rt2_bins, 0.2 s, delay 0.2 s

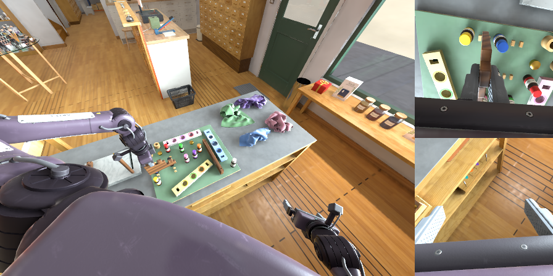R 369 -259 193, 64 0 -77, 1 -100 0, 110. L 294 415 182, 0 0 -100, 59 81 0, 12. Base. Camera 120 32 792, 56 25 -79, 41 -91 0

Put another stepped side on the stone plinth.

0 128 128 128 128 128 128 0 132 151 132 131 129 168 255 128 128 128
